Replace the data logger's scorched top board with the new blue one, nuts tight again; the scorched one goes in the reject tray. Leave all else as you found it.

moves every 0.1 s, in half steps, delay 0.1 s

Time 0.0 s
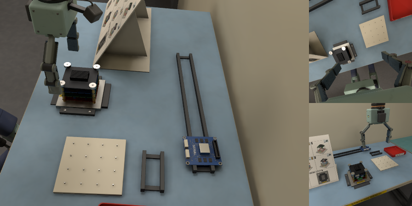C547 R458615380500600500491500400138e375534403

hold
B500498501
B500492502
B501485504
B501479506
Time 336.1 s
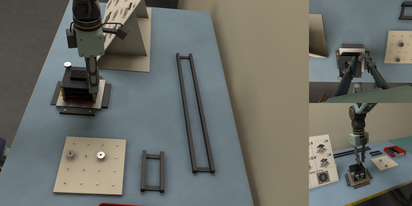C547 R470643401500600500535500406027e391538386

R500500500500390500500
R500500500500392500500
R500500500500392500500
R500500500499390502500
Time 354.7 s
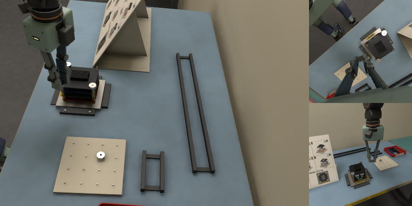C547 R451632392500600500533500594017e369533379

R489502540502446501500
R493502522502468501500
R497502510502484501500
R499500507
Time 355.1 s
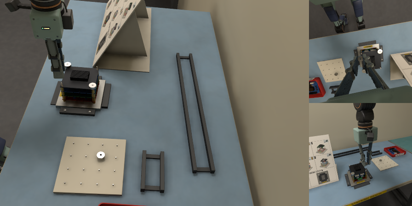C547 R448633401500600500491500600017e368533380

hold
R500500500
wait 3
R500502500
R498504499
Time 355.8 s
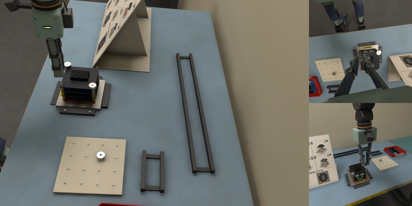C547 R448633402500600500489500599017e369533380

R498508499
R500510497
R501510498
R500510500
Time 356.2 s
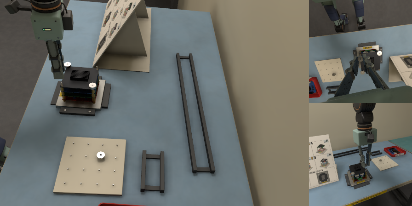C547 R448634402500600500489500599017e369533380

R500510500
R500510500
R500510500
R500510500
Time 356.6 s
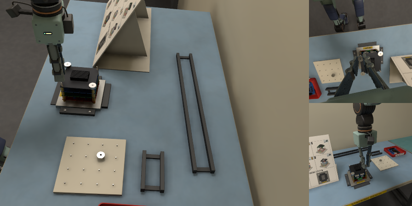C547 R448636401500600500489500599017e370533380

R500510500
R500510500
R500512500
R500512500
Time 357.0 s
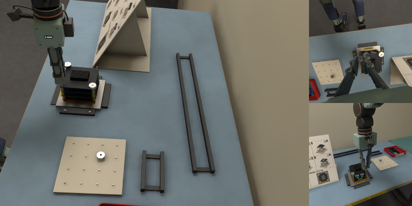C547 R448639401500600500489500599017e371533380

R500510500
R499510502
R500510500
R500512500
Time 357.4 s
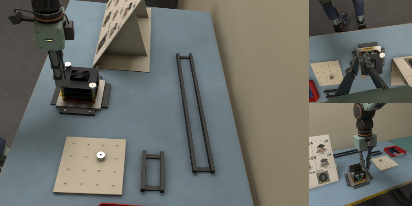C547 R448641402500600500489500599017e372533381

R500508500
hold
hold
R500500500500530500500
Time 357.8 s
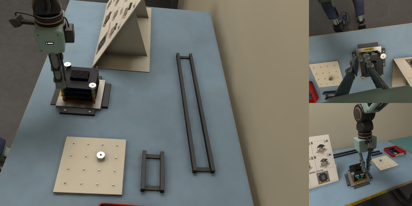C547 R448643402500600500489500599017e372534381

R500500500501562498500
R500500500501584498500
R500500500500598500500
R500500500500606500500
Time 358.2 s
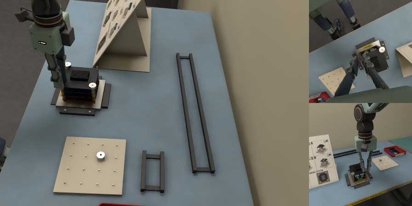C547 R448643402500600500528500596017e372533381

R500500500500608500500
R500500500500608500500
R500500500500608500500
R500500500500606500500
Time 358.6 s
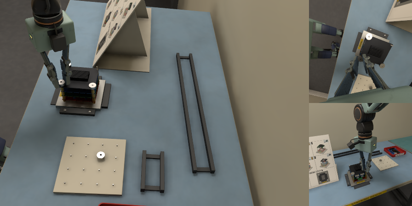C547 R448643402500600500589500545017e372533381

R500502500500606500500
R500502500500608500500
R500502500500608500500
R500502500500608500500
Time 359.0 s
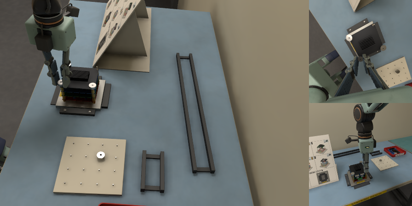C547 R448643402500600500594500466017e372533381

R500502500501606498500
R500502500501608498500
R500502500500606500500
R500502500500606500500
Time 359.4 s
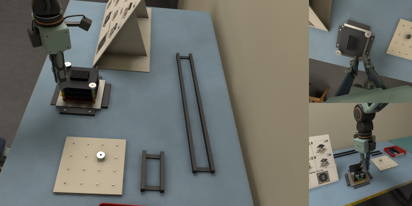C547 R448643402500600500539500408017e372533381

R500502500500606500500
R500502500500606500500
R500502500500608500500
R500502500500608500500
